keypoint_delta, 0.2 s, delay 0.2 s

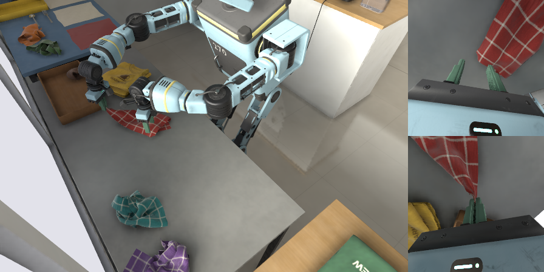R -470 874 925, -1 100 0, -33 0 -94, 2. L -240 869 804, 0 100 0, 17 0 99, 50. Base. Camera 954, 0 76 65, 100 0 0

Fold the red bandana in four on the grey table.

R500500500501500504498500496 L494501504489501488513500508 B500500500
